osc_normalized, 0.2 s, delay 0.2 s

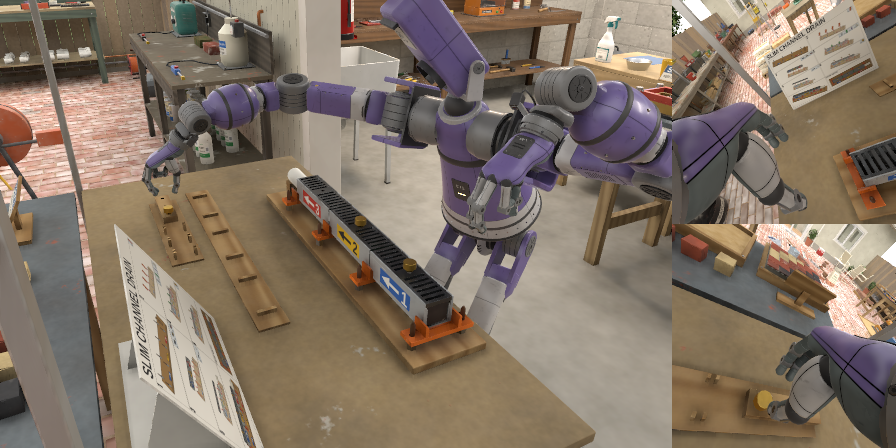R 571 -614 101, 0 0 -100, 77 -64 0, 36, tips 15 21 124, 24 72 126, 7 72 125, -10 41 66. L 479 322 318, 0 0 -100, -99 17 0, 71, tips 15 -4 125, 24 -90 125, 6 -90 126, -10 -40 66. Base. Camera 1227 687 728, -63 -62 -47, -70 72 0

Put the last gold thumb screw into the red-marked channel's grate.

[-0.002, -0.002, -0.126, 0.000, 0.000, 0.000, 0.26, 0.000, 0.000, 0.000, 0.000, 0.000, 0.000, 0.000, 0.000, 0.000, 0.000, 0.000, 0.000, 0.000, 0.000, 0.000, 0.000, 0.000, 0.000, -0.49, 0.000, 0.000, 0.000, 0.000, 0.000, 0.000, 0.000, 0.000, 0.000, 0.000, 0.000, 0.000, 0.000, 0.000, 0.000]
